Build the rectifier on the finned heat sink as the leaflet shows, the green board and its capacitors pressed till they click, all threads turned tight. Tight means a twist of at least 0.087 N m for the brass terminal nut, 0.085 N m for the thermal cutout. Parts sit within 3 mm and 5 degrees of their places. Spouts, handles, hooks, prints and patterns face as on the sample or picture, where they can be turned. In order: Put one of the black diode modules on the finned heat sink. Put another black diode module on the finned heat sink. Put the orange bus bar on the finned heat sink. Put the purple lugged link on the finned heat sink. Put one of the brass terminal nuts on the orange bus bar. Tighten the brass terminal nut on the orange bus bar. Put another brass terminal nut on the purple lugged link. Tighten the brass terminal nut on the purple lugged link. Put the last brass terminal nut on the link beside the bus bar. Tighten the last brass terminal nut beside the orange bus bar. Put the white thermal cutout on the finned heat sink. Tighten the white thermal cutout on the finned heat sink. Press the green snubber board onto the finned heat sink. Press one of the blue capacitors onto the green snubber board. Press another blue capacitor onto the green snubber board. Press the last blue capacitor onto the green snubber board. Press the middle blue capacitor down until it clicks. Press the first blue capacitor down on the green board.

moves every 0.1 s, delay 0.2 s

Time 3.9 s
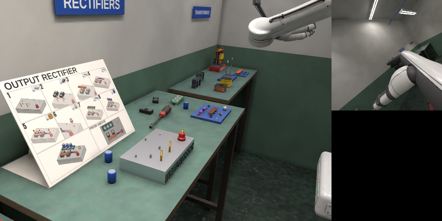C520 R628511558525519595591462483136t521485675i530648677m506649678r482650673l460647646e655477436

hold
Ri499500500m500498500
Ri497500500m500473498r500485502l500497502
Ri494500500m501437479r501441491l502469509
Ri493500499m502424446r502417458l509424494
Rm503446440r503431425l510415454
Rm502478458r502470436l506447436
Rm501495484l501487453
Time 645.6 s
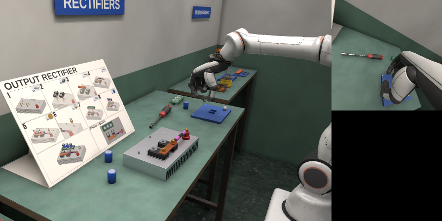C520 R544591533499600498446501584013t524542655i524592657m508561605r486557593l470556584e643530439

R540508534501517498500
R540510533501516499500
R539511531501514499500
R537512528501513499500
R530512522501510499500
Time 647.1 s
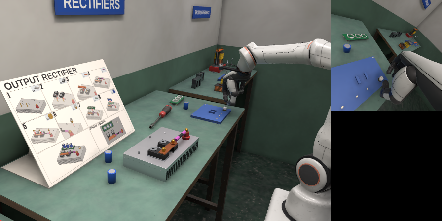C520 R581606565500600499494501600013t524542655i524592657m508561605r486557593l470556584e637529442

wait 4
R500500499
hold
hold
hold
R498502500500501500500
R495504500
R495507500500502500500
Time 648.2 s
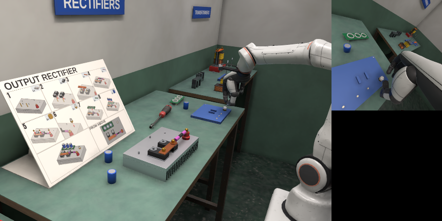C520 R580606565500600499495500600013t524542655i524592657m508561605r486557593l470556584e637529442

R496508500
R497510500
R499510500
R500508500
R501506500t500506500i500497500
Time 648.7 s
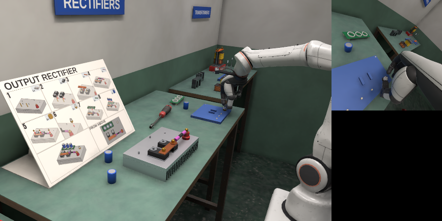C520 R578611565500600499497501600013t524542655i524592657m508561605r486557593l470556584e636529444

R500505500t501508500i501495500
R500503499i501495500
R500501499t500503500i500494500m500501500
Ri500495500
Rt500501500i501494500
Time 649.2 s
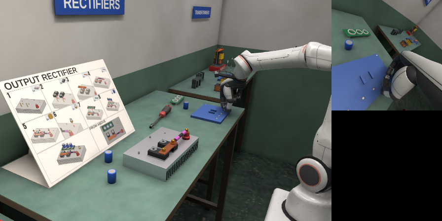C520 R578614565500600499497501600004t525549655i525587657m508561605r486557593l470556584e636529445

Rt500502500i501494500
Rt500500499i500498499
Rt500503497i500496497m500500497r499500497l500500497
Rt501506496i501494495m500500495r500500496l501500496
Rr500500496
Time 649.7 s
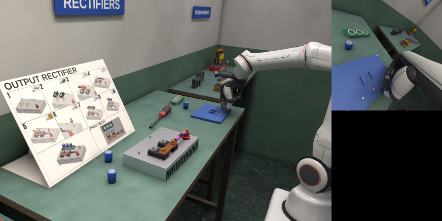C520 R578614565500600499497501600002t524549655i526583658m509562605r486557593l470556584e636529445

Rt501508498i501493497m500500495r500500496l501501496
Rm500500496r500500496
Rm500500496r500501496l500501497
R500496500t501507497m500500496r500501496l500501497
R500491499m500500496r499501496l500501497
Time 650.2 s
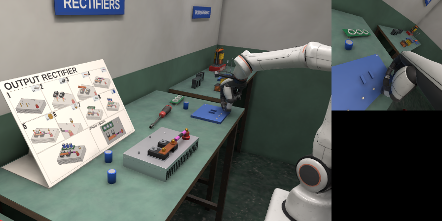C520 R578614565500600499497501600001t524550655i525583657m509562597r486557587l470557578e636529445

R499485497500499500500m500500496r499501496l500501497
R495481493500496500500m500501496l500501497
R488480483500491500500
R480480473500486500500m500502498r500502498
R473483464500481500500
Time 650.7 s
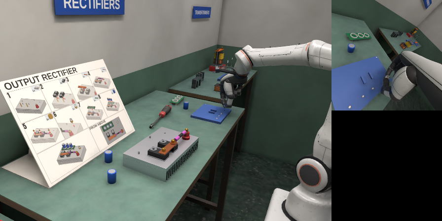C520 R576607563500600500493500600001t524550654i525583657m509563591r486558581l469559573e637529443

R469486459500477500500
R468489457499474500500r499502499
R468491458498472501500
R470493461498473501500
R470494462499472501500
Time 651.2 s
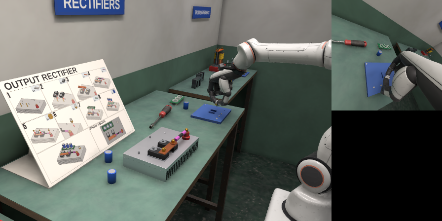C520 R562599542501600501454500589002t524550654i525583657m509564589r486561579l469559573e644530434

R471495463499472501500
R472496464498472501500
R472496465498472501500
R471496465498472501500
R471497466498472501500
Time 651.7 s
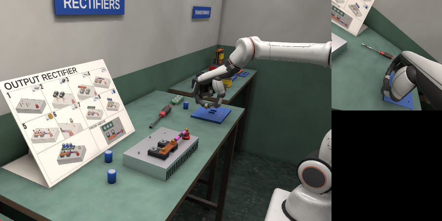C520 R546596522502600501416501554002t524550655i525583657m509564589r485561579l469559573e648531433

R470498465498472501500
R470498465498473501500
R468498464498472501500
R467499463498472501500
R465500462498473501500
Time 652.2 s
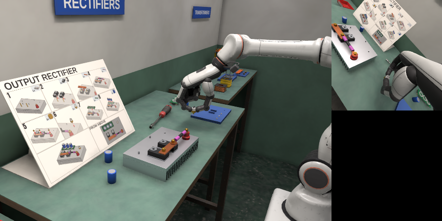C520 R531595503501600501400501505002t524550655i525583657m509564589r485561579l469559573e644530439

R464502463498475501500
R464504464498478501500
R470506470499483501500
R476507476499488501500
R483507484498492501500
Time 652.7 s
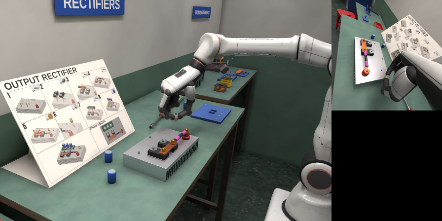C520 R512595482501600501408501460002t524550654i525583657m509564589r485561579l469559573e632529448

R489508490498495501500
R494509495499497501500
R498508498
R500507499499499500500
R501505500
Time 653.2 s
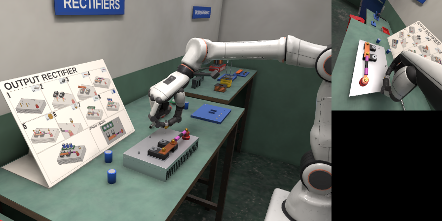C520 R505600476500600500414501450002t524550655i525583657m509564589r485561579l469559573e624530452

hold
R501500500
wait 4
R501499501
hold
R502499501
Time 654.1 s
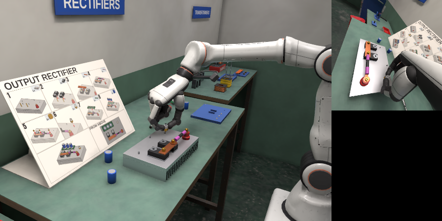C520 R505602475501600500414500449002t524550655i525583657m509564589r485561579l469559573e624530452

hold
R501499500
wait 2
R501500501
R500501501
R500502501
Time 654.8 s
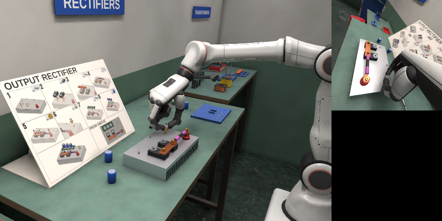C520 R505602476501600500414500449002t524550655i525583657m509564589r485561579l469559573e624530452

R501502500
R501502500
R501502500
R501502500
R501502500
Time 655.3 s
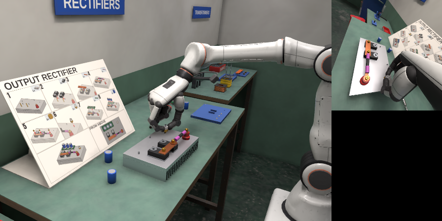C520 R505603476501600500414500449002t524550654i525583657m509564589r485561579l469559573e623530452

hold
hold
hold
R502499500
R502496500
R501495500
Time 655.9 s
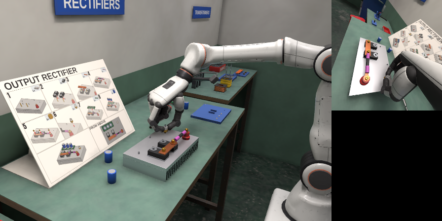C520 R505603476500600500414500449002t524550654i525583657m509564589r485561579l469559573e623530452

R501495500
R501497500
hold
hold
hold
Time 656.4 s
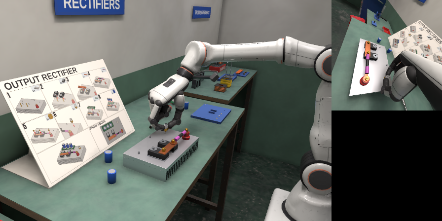C520 R505602476501600500414500449002t524550654i525583657m509564589r485561579l469559573e624530452

hold
R500500501
R499501501
R499502501
R500502500
R501502500
R502502500
hold
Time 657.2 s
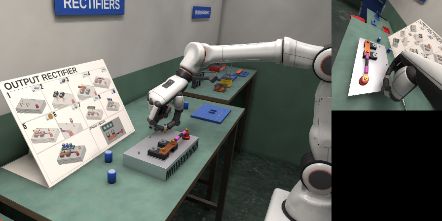C520 R504603476501600500414500449002t524550654i525583657m509564589r485561579l469559573e623530453

R501501501
hold
hold
hold
R501500500i502491496
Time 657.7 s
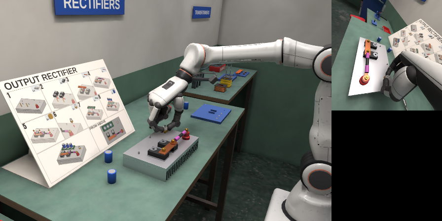C520 R505604476501600500414500449002t525550654i525583657m509564589r485561579l469559573e623530453

R501501500500501500500t501508497i502491495
R501501500500504501500
R501500500500508501500
R501500500500514500500
R501500500500518500500
R501500500500521500500
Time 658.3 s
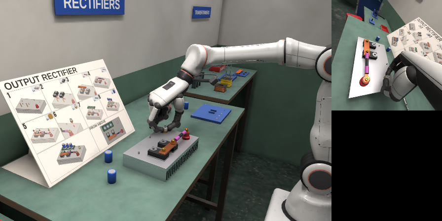C520 R505604476500600500411500454002t525550655i526583657m509564589r485561579l469559573e625530452

R501500500501523500500
R501500500501522500500
R501500500501521501500
R501500500500520501500
R501500500500519500500
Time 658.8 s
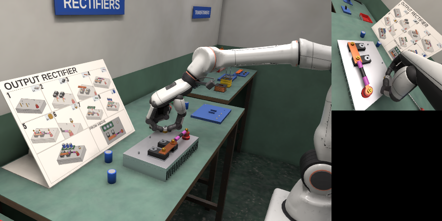C520 R505604476501600500400501491002t525550655i526582657m509564589r485561579l469559573e633529448

R500500500500519500500
R500500500500520500500
R500500500501519500500
R500500500501520500500
R500500500500521500500
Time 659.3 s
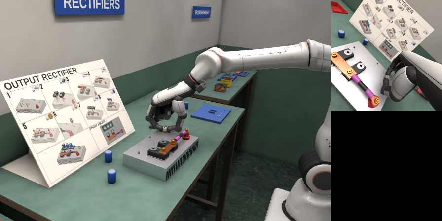C520 R505605476500600499404500528002t525550655i526582657m509564589r485561579l469559573e638529446

R500500500500522500500
R500500500500526500500
R499500500500530499500
R499500500500534499500
R499500500500539499500
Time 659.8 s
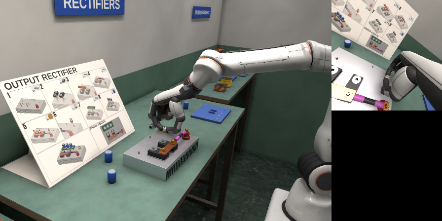C520 R505605476499600500424500565002t524550655i526582657m509564589r485561579l469559573e637529447

R499500500500541499500
R498500500500541499500
R498500500499538499500
R499500500499533499500
R499501500499525498500
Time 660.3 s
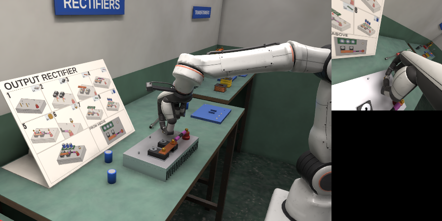C520 R505605476499600500484500599002t523550655i526582656m509564589r485561579l469559573e620530447

R499501500499517498500t503509496i501492496
R499501500499509499500
hold
hold
Rt503507497i501494497
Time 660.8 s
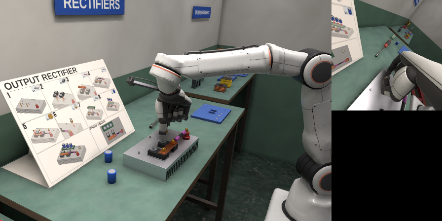C520 R505605476499600500525500597002t523550655i526582657m509564589r485561579l469559573e606534446

Rt501502499i500498499
Rt500499500i500501500l500500501
Rt500498500i500501500l500500501
R500500500499500499500t500498500i500502500l501500500
Rt500497500i500503500l501500500
Rt500498500
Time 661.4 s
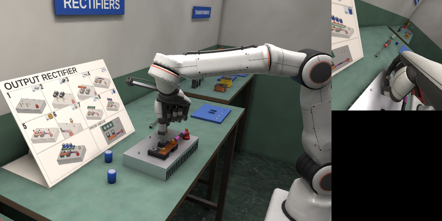C520 R504605476499600500525500597004t523549655i525584656m509564589r485561580l468559573e605534446

Rm500499504r500499502l500499502
Rt501500500m500499508r500500505l501497504
R503498500500497500500m500499508r500499506l502496506
R504497500500493500500m500500508r501495507l501498507
R503497500500484500500m500500503r501496506
